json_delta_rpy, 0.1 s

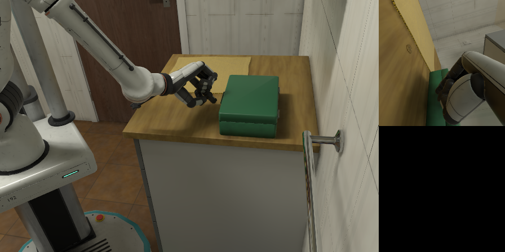R 205 595 56, 32 63 -70, -63 70 34, 0, tips 30 63 114, 25 69 177, 9 62 105, -14 57 94, -32 55 84. Camera 995 73 620, -72 39 -57, 53 85 -9

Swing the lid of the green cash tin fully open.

{"arm": {"position": {"x": 3.8, "y": 4.8, "z": -5.4}}}
